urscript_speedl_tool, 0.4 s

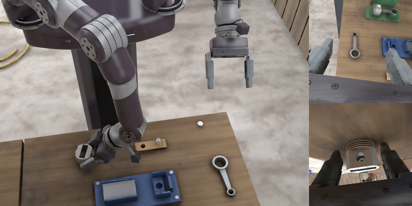R -198 1027 649, -63 77 9, -15 0 -99, 68. L 203 782 718, 3 62 -78, -100 -3 -6, 94. Base. Camera 1052, 0 77 64, 100 0 0

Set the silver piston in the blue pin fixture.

speedl(in_tool([0.002, 0.001, 0.007, 0.00, 0.00, 0.00]), a=5) # right
rq_move(71) # right
speedl(in_tool([0.000, 0.000, 0.000, 0.00, 0.00, 0.00]), a=5) # left
rq_move(0) # left
set_base([0.000, 0.000, 0.000])
